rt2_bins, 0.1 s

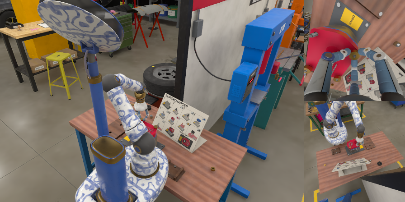R 362 280 177, 0 0 -100, 100 0 0, 23, tips 0 -19 147, 17 10 147, -17 10 148. Base. Camera -540 -507 1124, 66 51 -55, 61 -79 0

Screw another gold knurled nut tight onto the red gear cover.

0 128 128 128 128 128 128 245 128 135 124 120 124 123 136 123 123 128 128 128
